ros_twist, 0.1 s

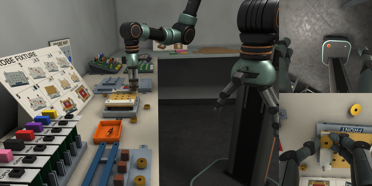R 468 -307 82, 0 0 -100, 59 81 0, 15, tips 0 -17 145, 12 14 146, -12 15 146. L 484 183 114, 0 0 -100, 0 -100 0, 126, tips 0 75 145, 12 -74 147, -12 -74 147. Base. Camera 941 364 348, -56 -75 -35, -79 61 -5

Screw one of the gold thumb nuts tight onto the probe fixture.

right_twist: {linear: {x: -0.010, y: 0.008, z: -0.001}, angular: {x: 0.01, y: 0.01, z: -2.10}}
right_gripper: {position: 0.000}
right_thumb: {thumb_x: 0.000, thumb_y: 0.000, thumb_z: 0.000}
right_index: {index_x: 0.000, index_y: 0.000, index_z: 0.000}
right_middle: {middle_x: 0.000, middle_y: 0.000, middle_z: 0.000}
left_twist: {linear: {x: 0.000, y: 0.000, z: 0.000}, angular: {x: 0.00, y: 0.00, z: 0.00}}
left_gripper: {position: 0.126}
left_thumb: {thumb_x: 0.000, thumb_y: 0.000, thumb_z: 0.000}
left_index: {index_x: 0.000, index_y: 0.000, index_z: 0.000}
left_middle: {middle_x: 0.000, middle_y: 0.000, middle_z: 0.000}
cmd_vel: {linear: {x: 0.000, y: 0.000}, angular: {z: 0.00}}
